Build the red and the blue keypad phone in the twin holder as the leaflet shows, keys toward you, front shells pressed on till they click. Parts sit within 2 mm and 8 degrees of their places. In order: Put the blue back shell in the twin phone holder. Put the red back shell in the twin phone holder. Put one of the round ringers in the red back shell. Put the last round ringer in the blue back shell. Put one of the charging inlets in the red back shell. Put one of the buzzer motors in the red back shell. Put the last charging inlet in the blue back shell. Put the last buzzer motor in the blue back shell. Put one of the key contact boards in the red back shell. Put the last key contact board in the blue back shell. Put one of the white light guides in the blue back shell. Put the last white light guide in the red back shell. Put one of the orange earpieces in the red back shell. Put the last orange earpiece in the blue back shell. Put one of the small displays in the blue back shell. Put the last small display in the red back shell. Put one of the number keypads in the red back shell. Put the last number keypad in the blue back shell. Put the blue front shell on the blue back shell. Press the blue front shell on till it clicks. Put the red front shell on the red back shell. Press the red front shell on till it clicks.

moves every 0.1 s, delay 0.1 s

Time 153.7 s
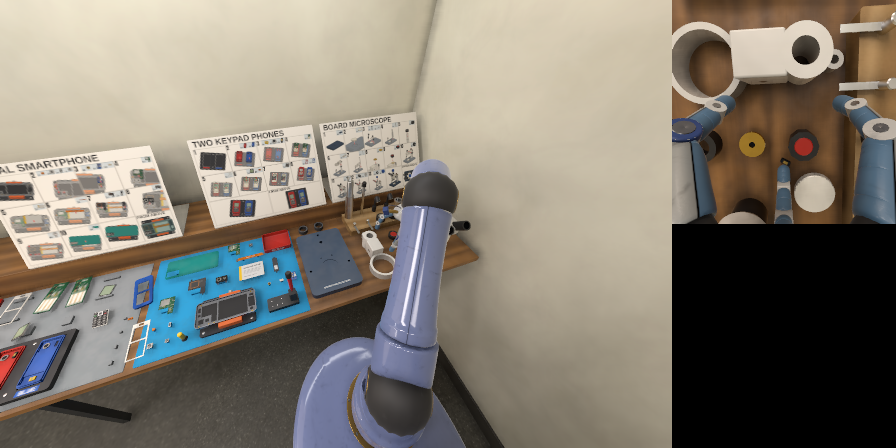C544 R551653394469594489520518596120t500432647i559534647m440534646e542562332

Rm501500501
hold
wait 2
R502496500m501500500
R504490500
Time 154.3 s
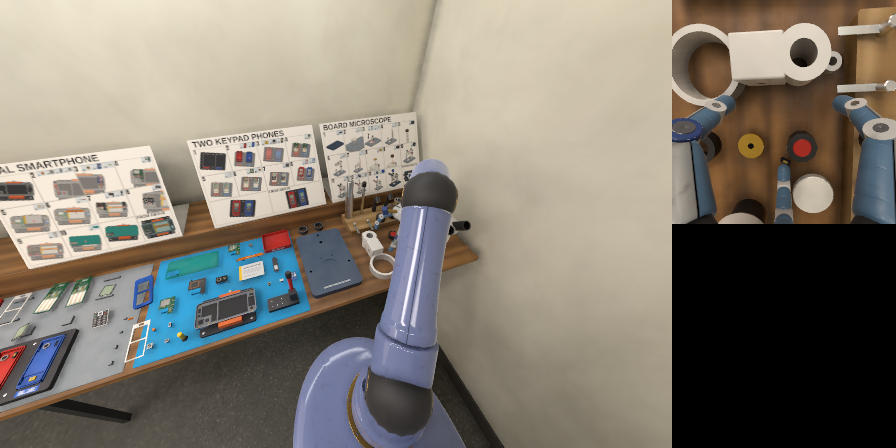C544 R551653394469594489520518596120t500432647i559534647m441534647e542562332

R503484500
R500482499
R499488500m499500500
R500495500
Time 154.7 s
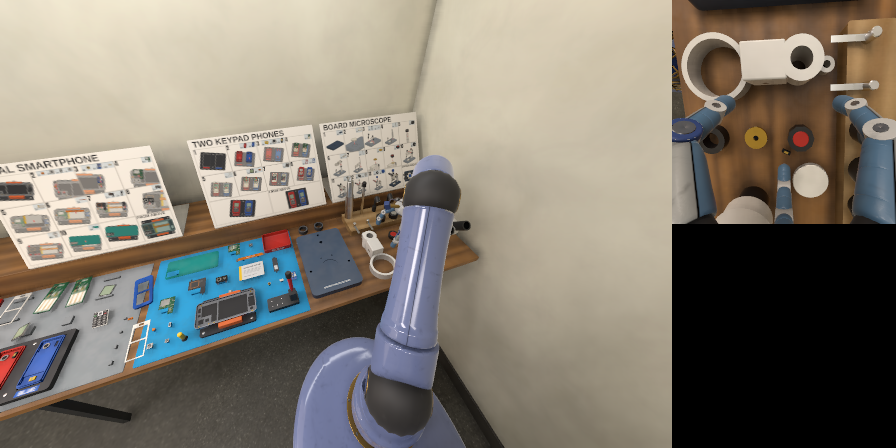C544 R552646394469594489520518596119t500432647i559534647m442534647e542560331

hold
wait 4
R501500500
hold
R500500500
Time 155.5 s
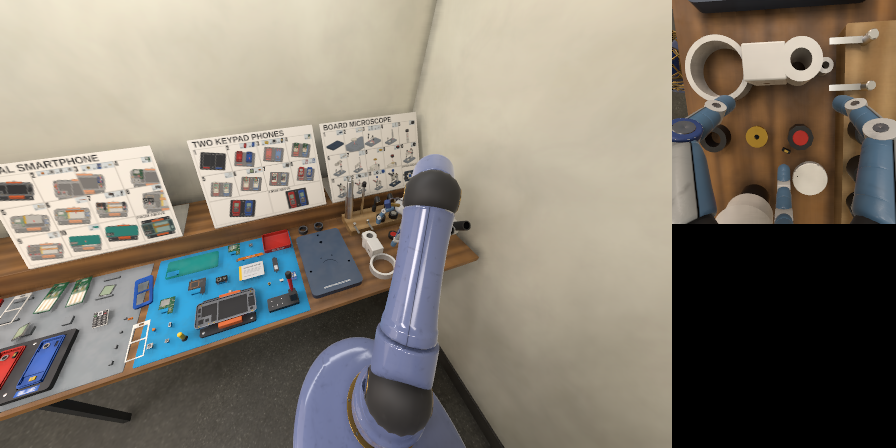C544 R552646394469594489520518596120t500432647i559534647m441534647e542560331

hold
hold
R500499500501498498500t500506500i495497500m504498500
R500498500502496497500t500511500i491495500m509495500
R499498500503495497500t500511500i490494500m510495500
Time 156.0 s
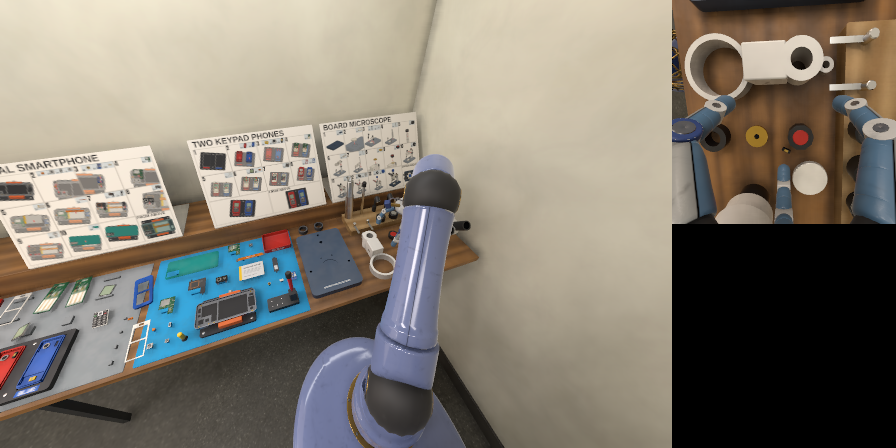C544 R552646394470595489519518597118t500433647i558533647m442534647e541560330

R500498500503495497500t500508500i490494500m510495500
R500498500503494496500i490494500m510494500
R500498500502494496500t500504500i490494500m510494500
R499498499502494497500t500505500i490494496m510494498
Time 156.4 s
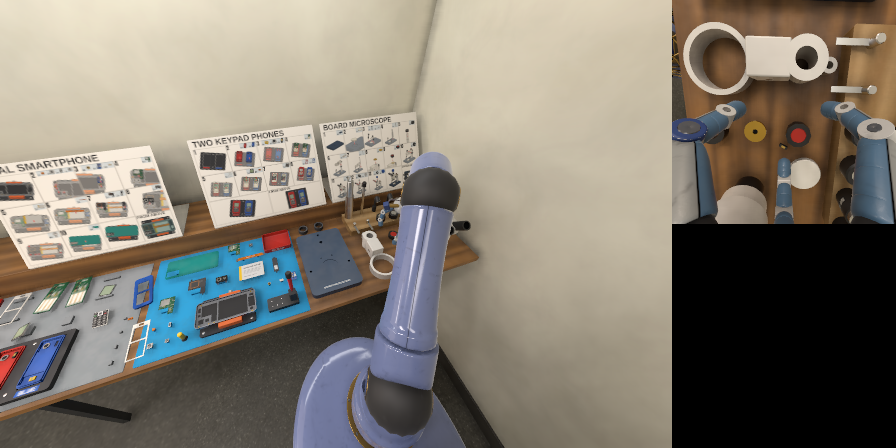C544 R552645394475596491514513598094t500444647i547527647m452528647e540558329

R499499499503494497500t500507500i490494492m510494493
R499498500503494497500t500508500i489494488m510494489
R500498500503493496500t500511495i489494490m510494488
R500498500502492496500t500512490i490495493m510494492
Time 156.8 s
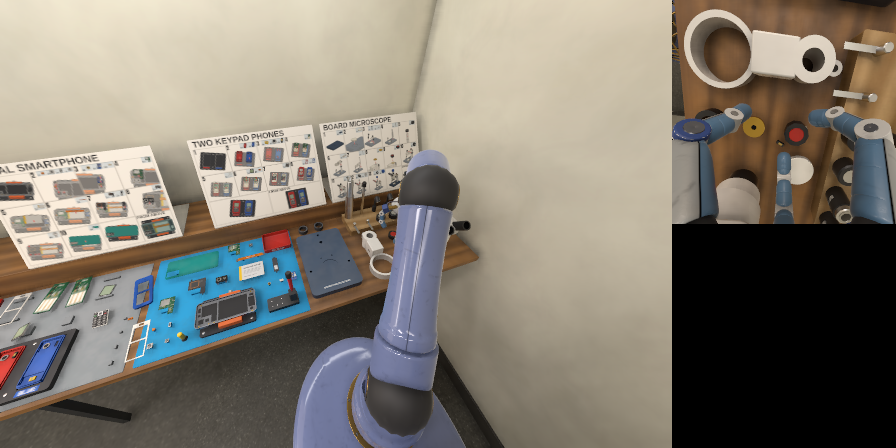C544 R552645394481598493504508600066t500452647i532518639m467519641e538556327

R500498500503491497500t500511488i491495497m510495496
R500499501503490497500t500512491i491495499m509495499
R500499500503489497500t500509495i491494500m510494500
R500499501502488497500t500507498i496497500m504497500
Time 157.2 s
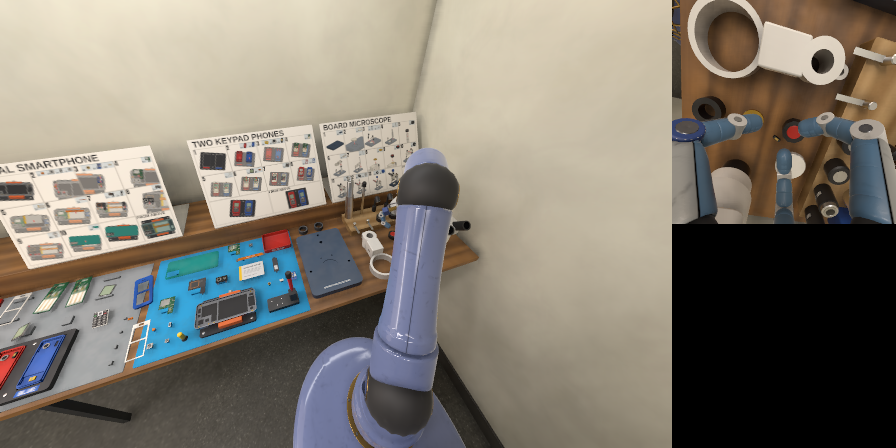C544 R552644394486599495492504600038t500467635i521512633m479513633e537554325

R501500500502487497500t500505499i496498500m505497500
R501500501502487497500t500504500
R501500501502487498500t500504500i498499500
R501500501502487498500t500507500
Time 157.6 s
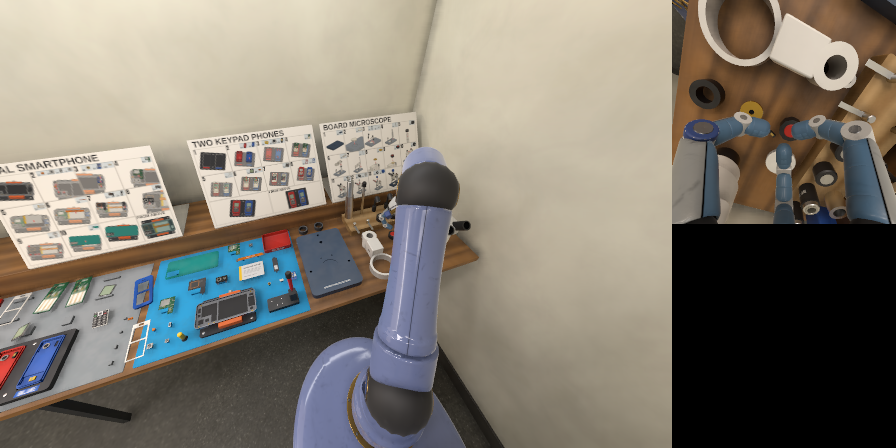C544 R552644395492600496473502596023t500475633i515509633m485509633e536553324

R501501500502487498500
R500501500502487498500t500505500
R501500501501487499500t500501499i497499498m502499498
R502500501501487499500t500501498i496498497m504498497
